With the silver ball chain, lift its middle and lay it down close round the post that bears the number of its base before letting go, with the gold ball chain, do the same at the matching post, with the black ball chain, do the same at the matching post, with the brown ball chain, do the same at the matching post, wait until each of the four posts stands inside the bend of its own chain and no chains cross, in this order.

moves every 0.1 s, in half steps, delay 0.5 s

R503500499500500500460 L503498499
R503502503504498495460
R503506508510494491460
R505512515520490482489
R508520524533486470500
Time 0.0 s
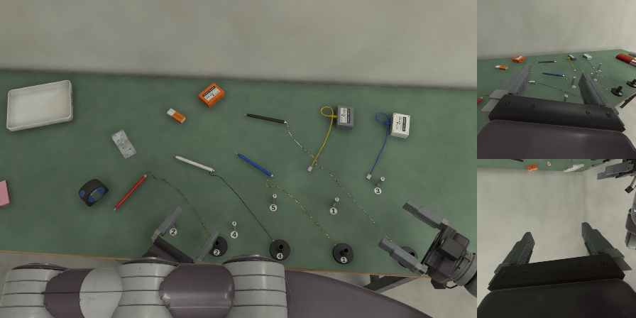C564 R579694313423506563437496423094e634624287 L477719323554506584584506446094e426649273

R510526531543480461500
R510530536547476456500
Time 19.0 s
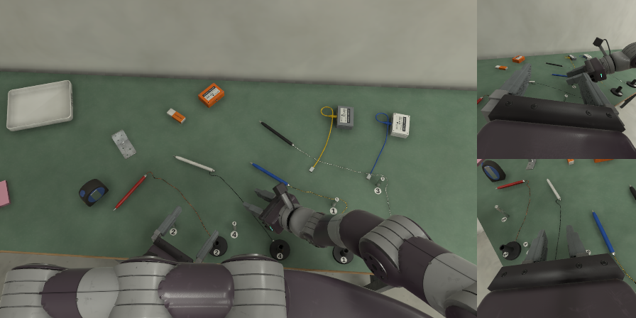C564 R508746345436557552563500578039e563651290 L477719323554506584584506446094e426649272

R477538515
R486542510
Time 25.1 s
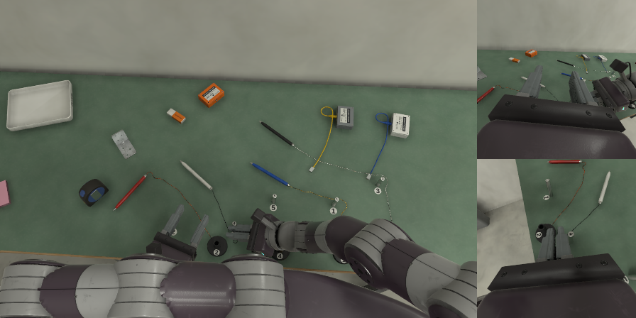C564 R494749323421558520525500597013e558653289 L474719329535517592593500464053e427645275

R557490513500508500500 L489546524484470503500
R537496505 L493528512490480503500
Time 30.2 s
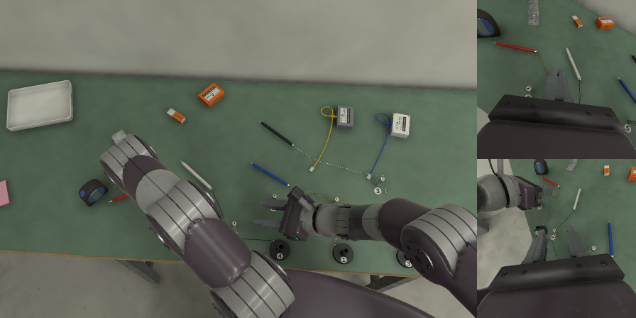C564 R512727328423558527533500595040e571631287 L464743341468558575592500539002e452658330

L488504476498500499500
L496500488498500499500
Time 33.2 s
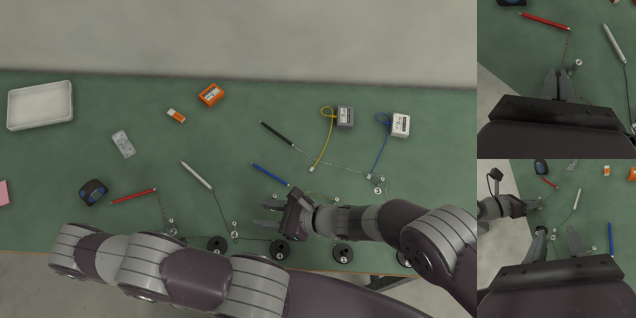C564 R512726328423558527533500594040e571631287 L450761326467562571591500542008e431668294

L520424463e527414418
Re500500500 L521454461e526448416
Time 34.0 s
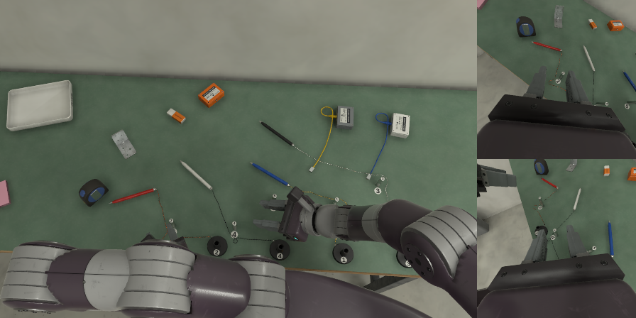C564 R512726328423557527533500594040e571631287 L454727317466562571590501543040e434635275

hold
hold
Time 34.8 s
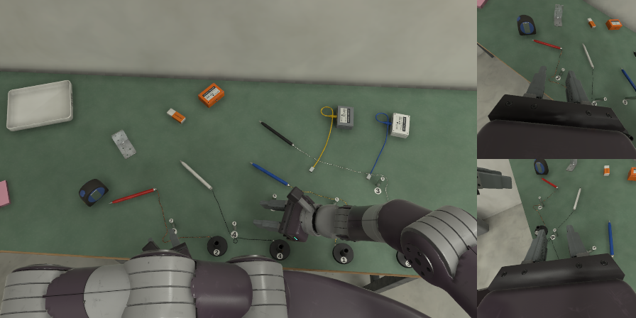C564 R512727328423558527533500594040e571631287 L455727314466562571590500543040e435635270

hold
hold
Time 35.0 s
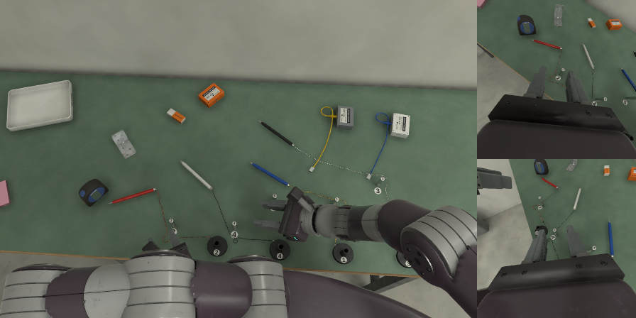C564 R512727328423558527533500594040e571631287 L455727314466562571590500543040e435635270

hold
hold
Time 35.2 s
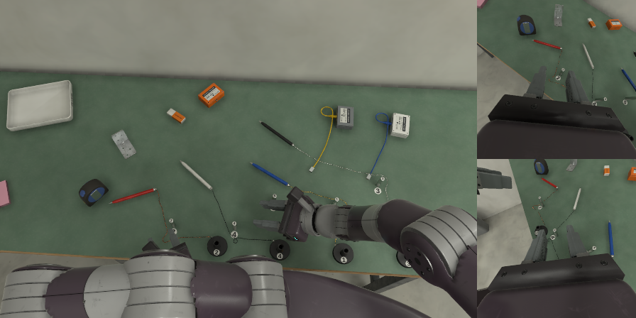C564 R512727328423558527533500594040e571631287 L455727314466562571590500543040e435635270

hold
hold
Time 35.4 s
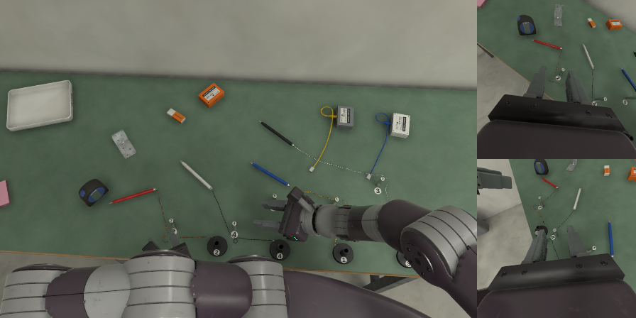C564 R512727328423558527533500594040e571631287 L455727314466562571590500543040e435635270

hold
hold
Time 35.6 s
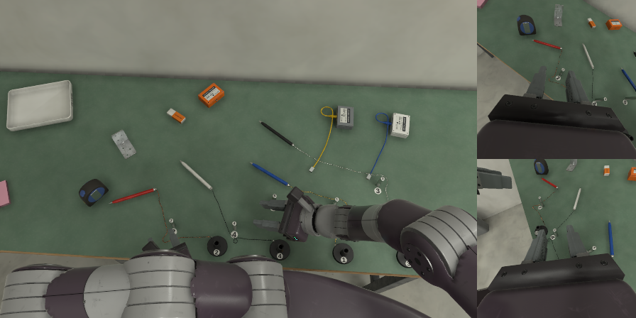C564 R512727328423558527533500594040e571631287 L455727314466562571590500543040e435635270

hold
hold
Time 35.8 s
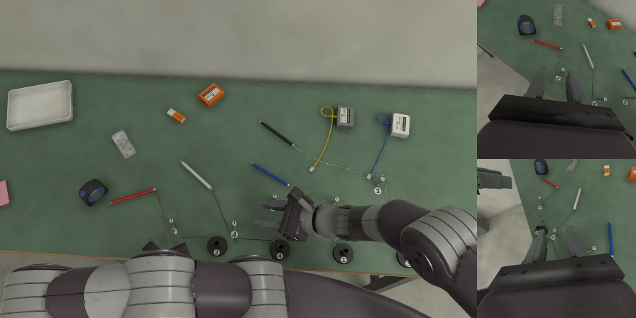C564 R512727328423558527533500594040e571631287 L455727314466562571590500543040e435635270

hold
hold
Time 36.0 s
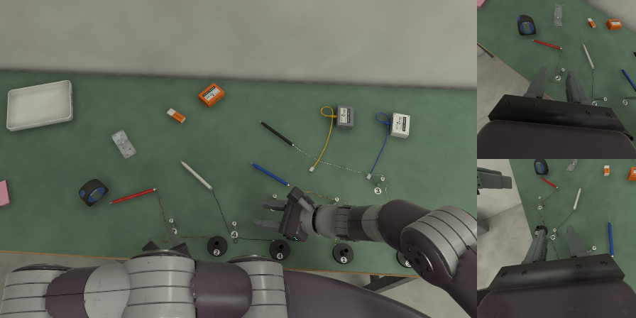C564 R512727328423558527533500594040e571631287 L455727314466562571590500543040e435635270

hold
hold
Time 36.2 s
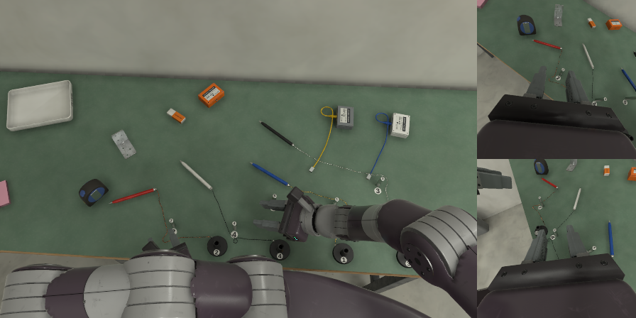C564 R512727328423558527533500594040e571631287 L455727314466562571590500543040e435635270

done
